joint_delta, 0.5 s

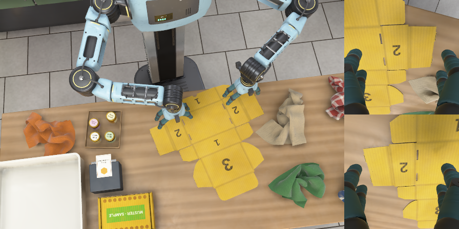R joints 77 35 -86 104 78 -89 -24, 443 -95 127, 0 0 -100, -5 100 0, 112, tips 19 -66 131, 19 66 131, -19 66 131, -19 -66 131. L joints 75 56 -85 116 79 -87 -27, 421 200 125, 0 0 -100, -6 100 0, 112, tips 19 66 131, 19 -66 131, -19 -66 131, -19 66 131. Torso joints 785. Base. Camera 863 -200 1411, -32 7 -94, 27 96 -2

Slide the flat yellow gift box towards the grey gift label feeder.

R440421459414434561507500t500500500i500500500m500500500r500500500 L441398462415427557530500m500500500 B500500500
